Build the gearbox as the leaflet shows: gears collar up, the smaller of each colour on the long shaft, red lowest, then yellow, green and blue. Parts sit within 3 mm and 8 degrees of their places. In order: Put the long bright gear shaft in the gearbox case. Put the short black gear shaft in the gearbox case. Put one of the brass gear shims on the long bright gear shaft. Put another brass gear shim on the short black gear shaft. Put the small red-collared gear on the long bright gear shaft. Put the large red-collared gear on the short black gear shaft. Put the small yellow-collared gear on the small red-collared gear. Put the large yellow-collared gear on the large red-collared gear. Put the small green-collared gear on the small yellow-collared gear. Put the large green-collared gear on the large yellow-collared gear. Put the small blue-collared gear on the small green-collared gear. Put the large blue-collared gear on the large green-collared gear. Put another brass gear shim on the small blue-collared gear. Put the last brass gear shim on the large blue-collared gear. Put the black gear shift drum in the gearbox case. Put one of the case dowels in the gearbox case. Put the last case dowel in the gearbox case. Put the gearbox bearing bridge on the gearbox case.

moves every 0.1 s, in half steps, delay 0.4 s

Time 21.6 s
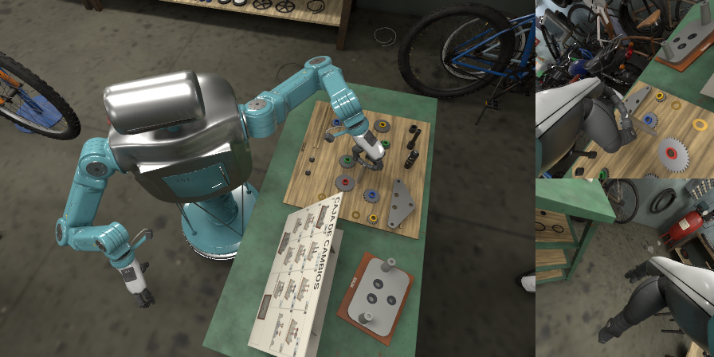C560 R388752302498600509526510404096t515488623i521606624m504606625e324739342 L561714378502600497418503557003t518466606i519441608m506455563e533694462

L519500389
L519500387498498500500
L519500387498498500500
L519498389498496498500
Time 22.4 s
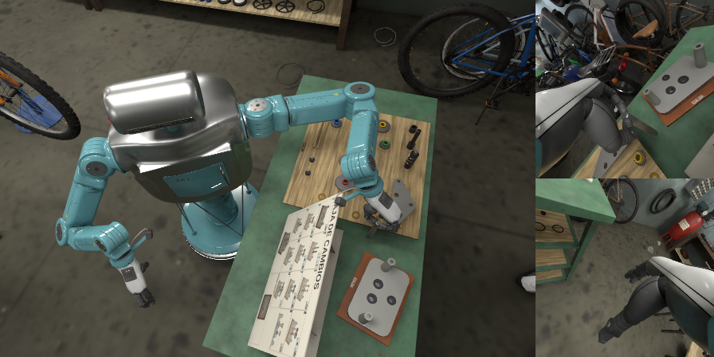C560 R388752302498600509526510404096t515488623i521606624m504606625e324739343 L564715330501600497416502554003t518466606i520442608m506455563e556683416

L511508447
L508512466
L507506483
L503500495
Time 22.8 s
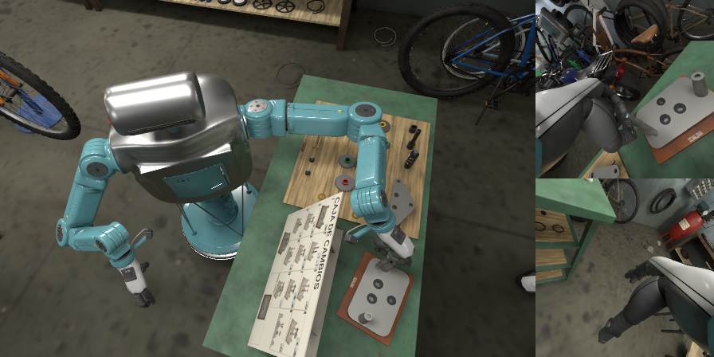C560 R388752302498600509526510404096t515488623i521606624m504606625e324739342 L567716308501600497415503552003t518466606i520442608m506455563e555681395

hold
hold
hold
L496506501
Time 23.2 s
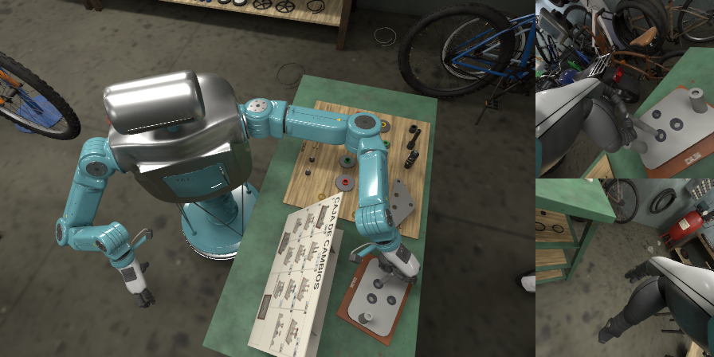C560 R388752302498600509526510404096t515488623i521606624m504606625e324739343 L569718299501600496414503552003t518466606i520442608m506455563e553681387

L492512501
L494512501
L496508501
L496504501
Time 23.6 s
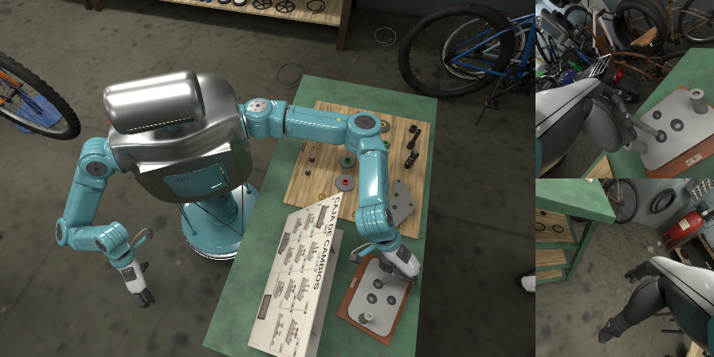C560 R388752302498600509526510404096t515488623i521606624m504606625e324739343 L569718299501600496414503552003t518466606i520442608m506455563e553681387

hold
Lt504486493
hold
L500500500
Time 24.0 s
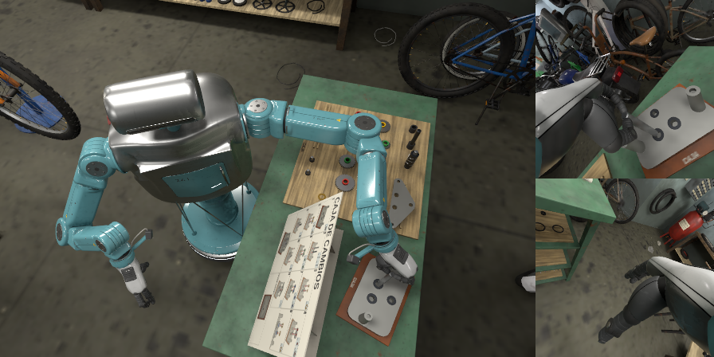C560 R388752302498600509526510404096t515488623i521606624m504606625e324739343 L568720299501600496414504552003t518466606i520442608m506455563e553682387

L500510500
L500522500
L498526500
L496528501
